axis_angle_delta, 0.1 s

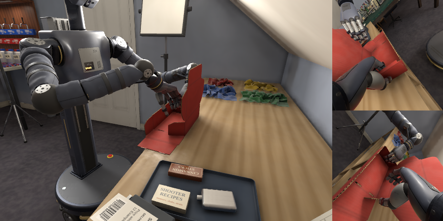R 570 9 872, 36 7 -93, -13 99 3, 58, tips 15 10 124, 21 84 125, 4 82 126, -12 80 122, -28 83 110. L 528 234 794, 1 0 -100, -13 99 -1, 3, tips 16 -44 122, 20 -62 124, 4 -63 123, -12 -63 122, -28 -63 109. Base. Camera 935 -635 1177, -47 79 -39, 86 51 0

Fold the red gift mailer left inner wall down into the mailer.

right position: -2.4 1.1 0.2; rotation: 0.22 0.56 -0.80 16.0; gripper: 6.2; thumb: 0.0 -0.2 0.0; index: 0.0 0.1 0.0; middle: -0.1 0.3 0.0; ring: 0.0 0.5 0.0; little: 0.0 0.5 -0.1
left position: 0.0 0.0 -0.7; rotation: 0.58 0.50 0.65 0.5; gripper: 0.0; thumb: 0.6 -3.4 -2.2; index: 0.0 1.8 -0.7; middle: 0.0 0.7 -0.3; ring: 0.0 0.6 -0.2; little: 0.0 0.2 0.0
base: 0.0 0.0 0.0
